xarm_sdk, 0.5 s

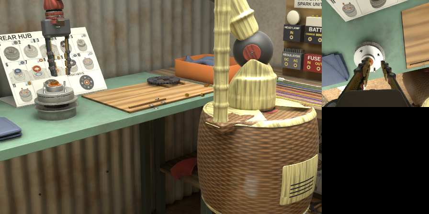R 521 463 1001, -12 1 -99, -12 -99 0, 37. Base. Camera -975 1070 1306, 79 -55 -27, -57 -82 -1
arm.set_servo_cartesian([520.9, 463.4, 1000.9, 179.8, 7.1, -6.7])
arm.set_gripper_position(236)
base.move(0.0, 0.0, 0.0)

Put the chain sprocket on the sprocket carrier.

arm.set_servo_cartesian([556.7, 326.2, 1002.7, 179.5, 13.6, -4.0])
arm.set_gripper_position(650)
